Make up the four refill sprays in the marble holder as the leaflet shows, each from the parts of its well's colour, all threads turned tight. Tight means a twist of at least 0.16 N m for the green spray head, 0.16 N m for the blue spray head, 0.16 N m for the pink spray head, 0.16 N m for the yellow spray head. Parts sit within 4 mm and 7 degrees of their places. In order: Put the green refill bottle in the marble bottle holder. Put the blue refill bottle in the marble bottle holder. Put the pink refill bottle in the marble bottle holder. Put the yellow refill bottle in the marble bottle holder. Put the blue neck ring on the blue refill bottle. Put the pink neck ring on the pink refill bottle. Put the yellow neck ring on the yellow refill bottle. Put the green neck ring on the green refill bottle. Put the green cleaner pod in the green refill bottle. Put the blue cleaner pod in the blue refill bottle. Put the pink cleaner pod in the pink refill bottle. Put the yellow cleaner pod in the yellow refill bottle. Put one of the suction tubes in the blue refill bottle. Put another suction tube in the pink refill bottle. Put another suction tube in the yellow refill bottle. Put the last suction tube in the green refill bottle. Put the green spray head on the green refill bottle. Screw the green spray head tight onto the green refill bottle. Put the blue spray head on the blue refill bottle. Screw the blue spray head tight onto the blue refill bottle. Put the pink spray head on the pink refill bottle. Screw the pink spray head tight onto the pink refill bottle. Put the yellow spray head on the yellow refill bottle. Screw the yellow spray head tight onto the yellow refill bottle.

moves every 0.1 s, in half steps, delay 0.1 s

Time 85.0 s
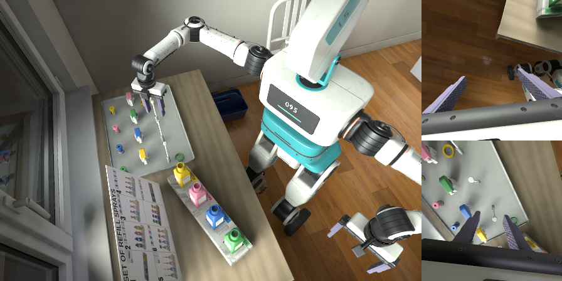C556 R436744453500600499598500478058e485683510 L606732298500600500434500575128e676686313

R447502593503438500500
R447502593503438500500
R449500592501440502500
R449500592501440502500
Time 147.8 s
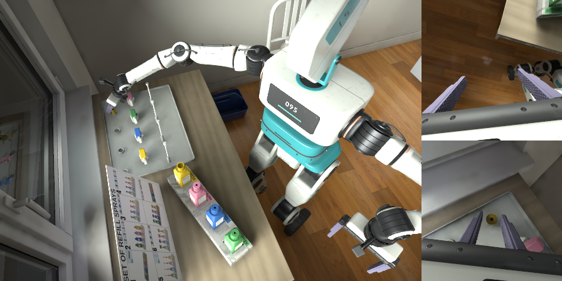C556 R369781488450585517533500594045e472694485 L606732298500600500434500575128e676686313

R500500500500500500460
R500500500500500500470
R500496500
R500474500
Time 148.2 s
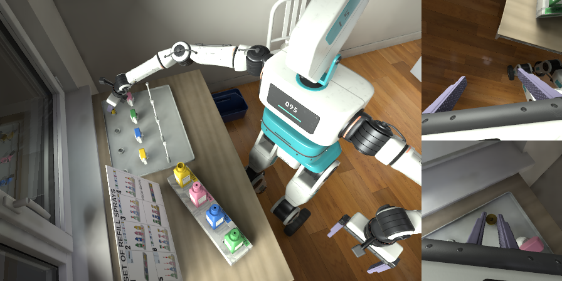C556 R369781487450585517533500594027e472694485 L606732298500600500434500575128e676686313

R502444499
R514420489
R525410474
R544420456
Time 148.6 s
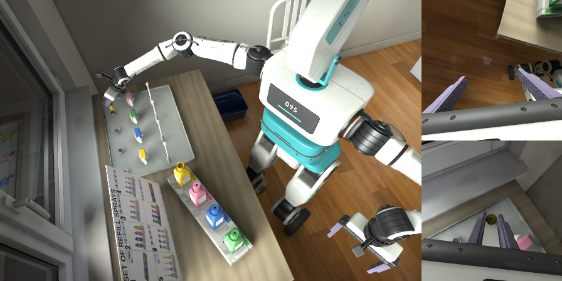C556 R372764485449584517533500594027e475685494 L606732298500600500434500575128e676686313

R560440440e522468542
R568458431
R572472424
R574478423
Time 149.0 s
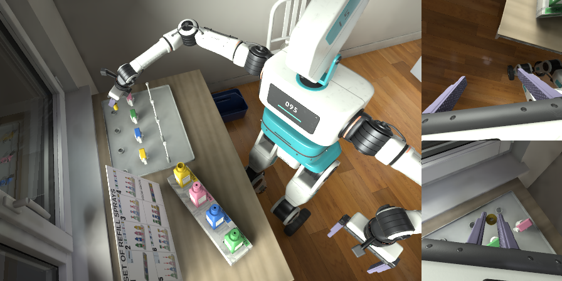C556 R384754472449584517533500594027e478680501 L606732298500600500434500575128e676686313

R573478422
R574478423
R576478422
R576476422e489480478
